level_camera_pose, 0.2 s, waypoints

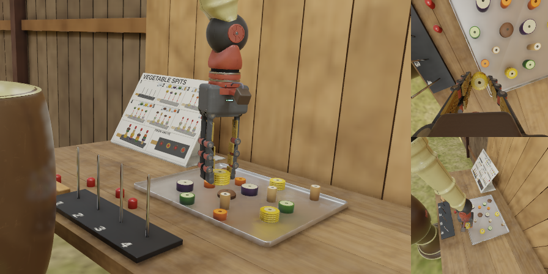R 42 246 822, 1 100 0, 90 -1 43, 42. Base. Camera 372, 1 21 98, 100 -5 0
R511562456501600500590499543042 B500500500

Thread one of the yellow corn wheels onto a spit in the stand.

R502559458500600500596500530032
